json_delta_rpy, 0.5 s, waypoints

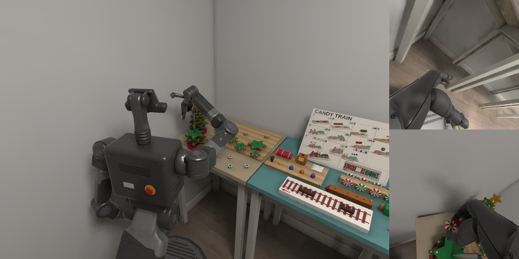R 547 40 1063, -8 16 -98, 89 45 0, 14, tips 15 25 124, 16 63 125, 6 44 65, -10 41 58, -21 41 53. L 180 1 494, -18 -96 -22, -94 10 33, 96, tips 15 12 123, 21 -106 124, 4 -106 125, -13 -107 122, -28 -104 102. Base. Camera -620 -468 1670, 82 31 -49, 32 -95 -6

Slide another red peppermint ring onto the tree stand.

{"right": {"position": {"x": -8.3, "y": -72.3, "z": 64.6}, "rotation": {"roll": -0.1, "pitch": -0.2, "yaw": 10.6}, "grip": 0.00, "thumb": {"thumb_x": 0.9, "thumb_y": 13.9, "thumb_z": -3.1}, "index": {"index_x": 1.8, "index_y": -12.8, "index_z": -4.2}, "middle": {"middle_x": 0.0, "middle_y": 0.5, "middle_z": -2.4}, "ring": {"ring_x": -0.5, "ring_y": 0.9, "ring_z": -1.2}, "little": {"little_x": 0.1, "little_y": 0.5, "little_z": -1.1}}, "left": {"position": {"x": 0.0, "y": 0.1, "z": -0.1}, "rotation": {"roll": 0.1, "pitch": 0.0, "yaw": 0.0}}, "base": {"forward": 0.1, "left": -0.1, "turn_left": 0.0}}
